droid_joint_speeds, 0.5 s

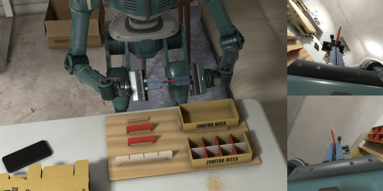R joints 15 14 -23 100 -69 51 -31, 450 23 225, 20 95 22, 71 2 -71, 8. L joints 7 24 -17 105 -58 51 -36, 435 49 210, 26 -94 23, -70 -2 71, 0. Torso joints 357. Base. Camera 1681 -139 1301, -74 5 -67, 11 99 -4

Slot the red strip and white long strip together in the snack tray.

[-0.01, 0.06, 0.07, 0.00, 0.06, 0.07, -0.01, 0.88, -0.02, 0.11, 0.05, 0.06, 0.01, 0.00, 0.08, 1.00, 0.001, 0.000, 0.000, 0.000]
